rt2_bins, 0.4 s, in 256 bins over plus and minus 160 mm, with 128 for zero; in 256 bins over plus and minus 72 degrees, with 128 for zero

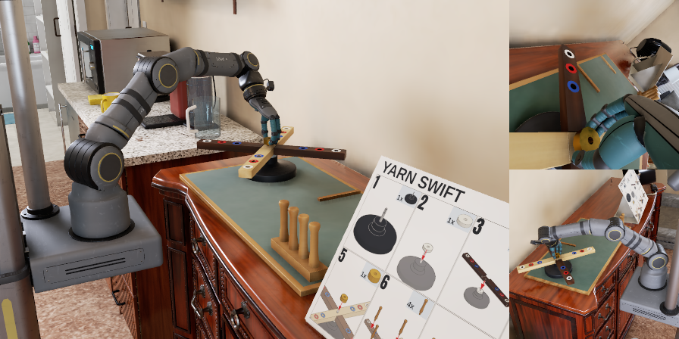R 550 119 113, 1 0 -100, 10 -100 0, 29, tips 14 18 105, 18 60 106, 3 59 106. Base. Camera -118 -1275 565, 38 86 -33, 91 -41 -2

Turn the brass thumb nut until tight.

0 128 129 128 128 128 206 121 127 124 128 127 133 128 128 133 128 128 128 128
